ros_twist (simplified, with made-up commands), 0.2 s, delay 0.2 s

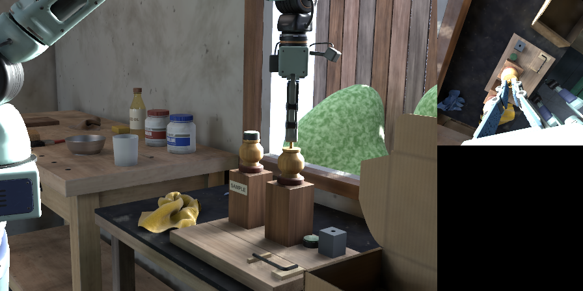R 630 2 1072, 0 0 -100, -53 -85 -1, 11. Base. Camera 37 -978 1260, 39 90 -19, 92 -39 1

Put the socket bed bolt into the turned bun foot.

twist: {linear: {x: 0.000, y: 0.002, z: -0.015}, angular: {x: 0.00, y: 0.00, z: 0.00}}
gripper: {position: 0.000}
cmd_vel: {linear: {x: 0.000, y: 0.000}, angular: {z: 0.00}}
